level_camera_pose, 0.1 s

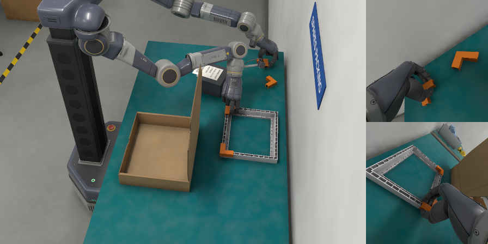R 208 1268 1261, 0 100 0, -15 0 -99, 14, tips 15 31 124, 24 60 125, 6 60 125, -10 43 56, -22 42 51. L 381 1280 1558, 0 100 0, -100 0 7, 15, tips 15 -30 124, 24 -60 126, 6 -60 125, -10 -40 65, -21 -39 59. Base. Camera 1295, 0 73 68, 100 0 0
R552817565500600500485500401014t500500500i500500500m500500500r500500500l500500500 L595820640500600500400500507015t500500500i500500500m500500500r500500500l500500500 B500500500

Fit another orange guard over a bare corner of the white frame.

R552817565500600500485500401013t500499500i500501500m500501500 L595820640500600500400500507000t502483494i498508497m500508497r500500497l501500497
